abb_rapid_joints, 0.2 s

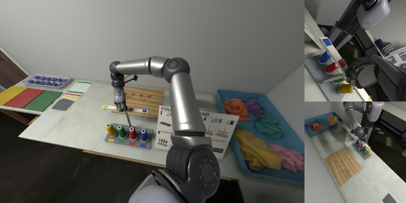R joints 123 43 43 79 152 91 62, 460 -197 273, 0 -1 -100, -71 70 0, 23, tips 12 22 104, 20 58 106, 5 57 105, -9 36 47. Torso joints 824. Base. Head -45 49. Camera 106 -57 714, 46 -47 -75, -71 -70 0
MoveAbsJ [123.1,42.8,42.5,78.8,151.9,90.7,61.7], vmax, fine, tool0;
g_MoveTo 22.7;
Set_thumb [11.9,22.1,104.0];
Set_index [19.8,57.8,105.6];
Set_middle [4.8,56.9,104.9];
Set_ring [-8.5,35.7,47.3];
Set_torso [824.1];
Set_base [0.0,0.0,0.0];
Set_head [-45.3,48.7];

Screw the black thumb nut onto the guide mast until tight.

MoveAbsJ [128.5,56.4,42.9,91.4,148.4,71.4,92.8], vmax, fine, tool0;
g_MoveTo 7.7;
Set_thumb [15.2,42.3,97.4];
Set_index [18.5,47.4,102.5];
Set_middle [4.7,49.0,102.4];
Set_ring [-8.5,35.2,47.8];
Set_base [-0.1,0.2,0.0];
